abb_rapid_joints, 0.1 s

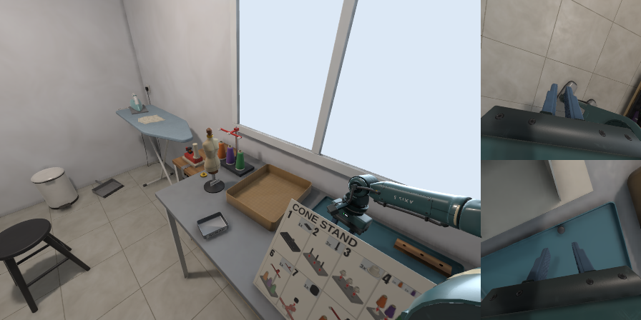R joints 45 73 -65 81 -89 71 -101, 407 -476 895, -3 16 -99, 97 24 1, 43. L joints -20 12 2 32 -90 12 -55, 61 353 487, 21 -1 -98, 49 -86 12, 15. Torso joints 497. Base. Camera 114 -29 1449, 81 -28 -51, -33 -95 0
T_ROB_R: MoveAbsJ [45.4,73.4,-64.8,80.9,-89.3,71.4,-100.5], vmax, fine, tool0;
T_ROB_R: g_MoveTo 42.9;
T_ROB_L: MoveAbsJ [-19.6,12.2,1.9,32.2,-89.6,12.0,-55.2], vmax, fine, tool0;
T_ROB_L: g_MoveTo 15.0;
Set_torso [497.4];
Set_base [0.0,0.0,0.0];

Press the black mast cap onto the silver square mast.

T_ROB_R: MoveAbsJ [46.4,70.1,-69.3,80.0,-90.9,69.5,-108.3], vmax, fine, tool0;
T_ROB_L: MoveAbsJ [-19.3,12.0,2.5,31.7,-88.9,12.2,-56.5], vmax, fine, tool0;
Set_base [0.3,0.1,0.0];
